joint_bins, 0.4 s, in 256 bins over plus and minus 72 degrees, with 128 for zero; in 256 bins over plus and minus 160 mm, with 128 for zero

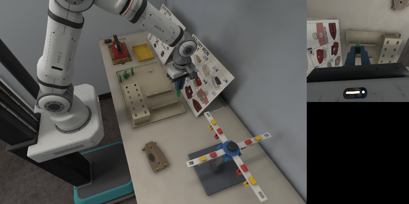R joints 5 25 106 1 49 76, 565 -43 247, 0 1 -100, -99 -16 0, 13. Torso joints 569. Base. Camera 306 -519 811, 16 60 -78, 95 -31 -4

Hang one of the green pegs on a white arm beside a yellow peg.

145 134 103 128 147 119 0 128 128 128 128
